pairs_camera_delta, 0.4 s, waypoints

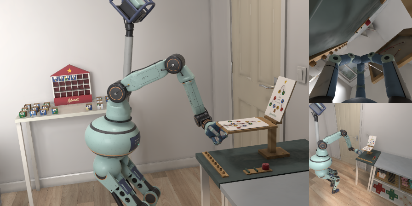R 341 181 1838, 29 36 -89, 23 -92 -30, 0, tips 0 -5 133, 7 4 134, -6 4 133. Base. Camera 1517, -7 -97 -24

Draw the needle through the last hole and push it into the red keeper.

position x=-72 y=+0 z=+7 rotation rx=+6.2 ry=-4.7 rz=+26.2 thumb thumb_x=+0 thumb_y=+6 thumb_z=-4 index index_x=-6 index_y=-3 index_z=-5 middle middle_x=+5 middle_y=-4 middle_z=-4 | base forward=+0 left=+0 turn_left=+0.0
